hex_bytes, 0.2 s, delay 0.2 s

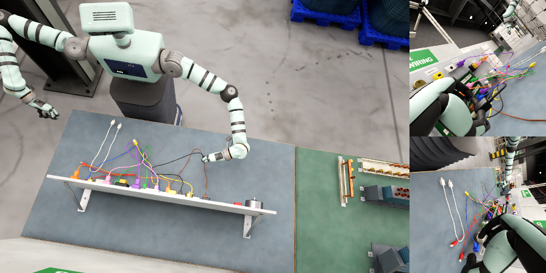R -706 1068 476, -8 87 -49, 99 0 -15, 19, tips 14 18 91, 14 61 91, 5 36 62. L 70 1154 301, -52 85 -5, 79 50 36, 2, tips 15 -29 91, 15 -49 92, 5 -37 53. Base. Camera 1290, 6 93 35, 100 -6 0

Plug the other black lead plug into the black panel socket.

800800800800800800C4680080080080080080080080080084579384D800800800FFF8008008008008008008008008008008A0800
